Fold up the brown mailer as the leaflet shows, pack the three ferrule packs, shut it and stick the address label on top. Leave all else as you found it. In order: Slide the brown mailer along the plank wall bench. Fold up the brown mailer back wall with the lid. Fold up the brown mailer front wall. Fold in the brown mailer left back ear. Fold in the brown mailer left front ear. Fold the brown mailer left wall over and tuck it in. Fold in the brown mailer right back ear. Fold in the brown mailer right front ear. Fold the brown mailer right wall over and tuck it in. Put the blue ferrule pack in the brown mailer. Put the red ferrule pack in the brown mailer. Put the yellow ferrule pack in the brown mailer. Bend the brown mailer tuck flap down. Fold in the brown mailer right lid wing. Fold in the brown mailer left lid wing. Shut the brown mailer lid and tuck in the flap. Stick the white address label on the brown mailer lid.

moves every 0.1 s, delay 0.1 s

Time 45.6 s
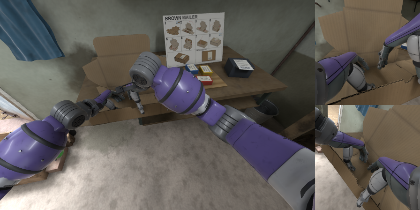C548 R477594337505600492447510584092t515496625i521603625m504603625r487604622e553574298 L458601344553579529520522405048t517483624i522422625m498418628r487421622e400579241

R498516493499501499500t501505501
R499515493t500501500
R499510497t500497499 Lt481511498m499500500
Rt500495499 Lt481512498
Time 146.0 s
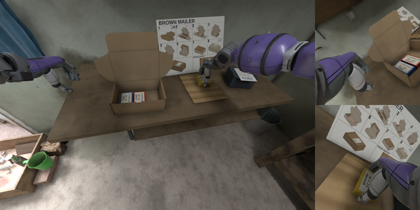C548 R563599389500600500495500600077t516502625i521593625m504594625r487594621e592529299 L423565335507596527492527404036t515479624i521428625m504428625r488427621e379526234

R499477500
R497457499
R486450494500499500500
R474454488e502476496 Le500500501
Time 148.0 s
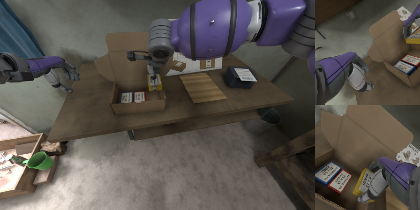C548 R493578355500600499487501599077t516502625i521593626m504594625r487594621e569512307 L423565335507596527492527404036t515479624i521428625m504428625r488427621e379526234

hold
hold
hold
Rr501497500
R500510500
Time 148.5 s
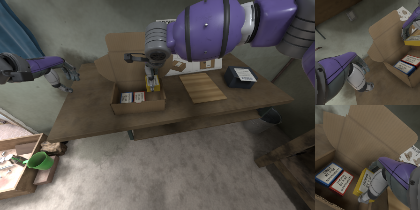C548 R492578355500600500487500599077t515501625i521593626m504594625r488594622e567512308 L423565335507596527492527404036t515479624i521428625m504428625r488427621e379526234

R500530499
R500545499
R500547500e493523505
R500537500e494516503
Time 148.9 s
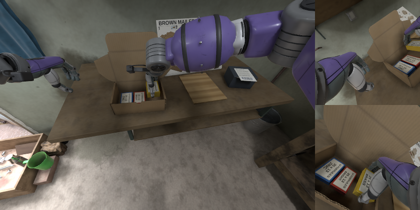C548 R492589355500600500487500599077t515501625i521593626m504594625r488594622e566519309 L423565335507596527492527404036t515479624i521428625m504428625r488427621e379526234

R500526499
R500514500
Rt501523500r500497500
hold
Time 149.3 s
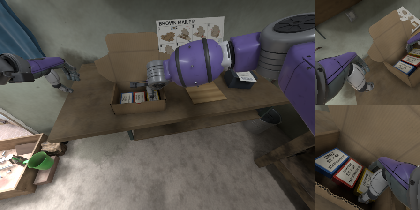C548 R492602355500600500487500599077t515501625i521593626m504594625r488594622e564525310 L423566335507596527492527404036t515479624i521428625m504428625r488427621e379526234

hold
Le500504500
Le500511501
Le500515501
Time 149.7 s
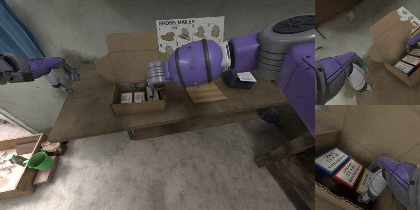C548 R492601355500600500487500599077t515501625i521593626m504594625r488594622e564525310 L423565335507596527492527404036t515479624i521428625m504428625r488427621e379526234

R500500500 Le501517502
Le501516501
Le501516501
Le502518502
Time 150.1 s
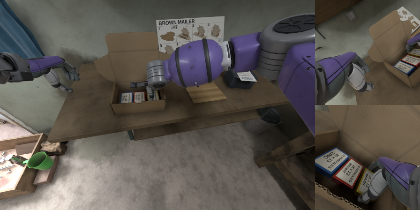C548 R492601355500600500487500599077t515501625i521593626m504594625r488594622e564525310 L423565335507596527492527404036t515479624i521428625m504428625r488427621e379534234

Le503519503
Le503520502
Le504521503
Le505521504
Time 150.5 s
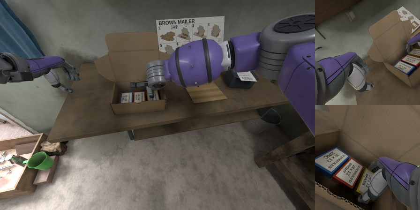C548 R492601355500600500487500599077t515501625i521593626m504594625r488594622e564525310 L423565335507596527492527404036t515479624i521428625m504428625r488427621e380541235

Le506521504
Rt502523500m500495500
hold
hold
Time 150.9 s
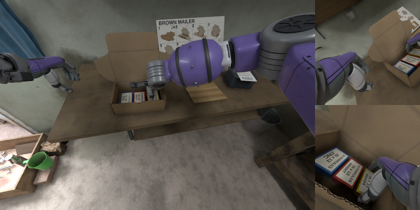C548 R492601355500600500487500599077t515501625i521593626m504594625r488594622e564525310 L423565335507596527492527404036t515479624i521428625m504428625r488427621e382548237

Rt501517500i499490501m500496500
R500501500t500506500i500497500m500499500r500499500
Rt500499500i500501500m500501500r500501500
Rt500499500i500501500m500501500r500502500
Rt500498500i500502500m500502500r500502500
Rt500498500i500502500m500503500r500503500
R500500500t500495500i500505500m500506500r500506500
Rt500493500i500506500m500506500r500507500
Ri500505500
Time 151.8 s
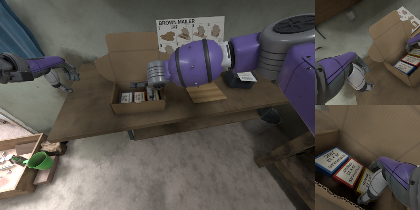C548 R492601355500600500487500599086t515497624i521597626m504598626r488599622e564525310 L423565335507596527492527404036t515479624i521428625m504428625r488427621e382548236

Rm500502500
R500496500 L500498500
R500477500 L505487502499498501500
R501457500t500503500i500499500m500498500r500497500e505474497 L510476504499497501500
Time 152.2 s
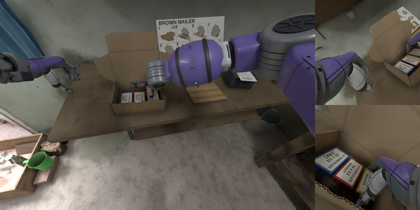C548 R492601355500600500487500599096t515491624i521603625m504602626r488603622e564525310 L423565335507596527492527404036t515479624i521428625m504428625r488427621e382548237

R503446499t500509500i500493500m500492500r500492500 L513470504499496501500
R508448497t500512500i500489500m500489500r500488500 L512470504499496501500
R520456493t500512500i500489500m500489500r500488500 L512470504500497502500
R531463490500500500500t499512500i500489500m500488500r500488500e534481484 L512470505500497502500
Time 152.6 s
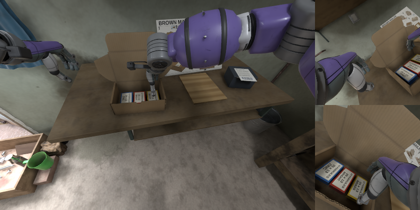C548 R494581355499600500487500599080t516500624i521595626m504595626r488596622e568514308 L428554337505597526497526403036t515479624i521428625m504428625r488427621e384546246

R536473493503501506500t499513500i500489500m500488500r500488500e543490480 L513469505499496501500
R535484498506502512500t500513500i500489500m500488500r500488500 L513470505499496501500
R533491501507503515500t500510500i500489500m500488500r500489500 L513470505499496502500
R532492502508503516500t501500500i500499500m500499500r500495500 L513472505499496502500
